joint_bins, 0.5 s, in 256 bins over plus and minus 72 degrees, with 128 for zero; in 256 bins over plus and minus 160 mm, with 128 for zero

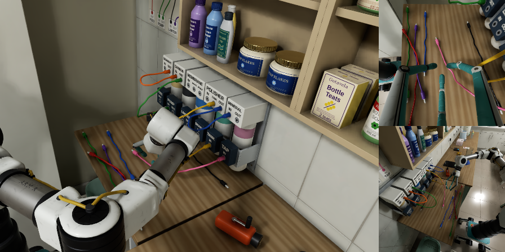R joints 111 70 -109 107 -62 58 -114, 526 -169 109, 17 55 -82, 81 -55 -20, 30, tips 0 -21 199, 18 11 199, -18 11 200. Torso joints 288. Base. Camera 126 -899 780, 51 67 -54, 82 -57 8

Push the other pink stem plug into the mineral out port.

124 106 121 122 141 121 94 43 128 128 128 128 128 128 128 128 128 127 128 128 128
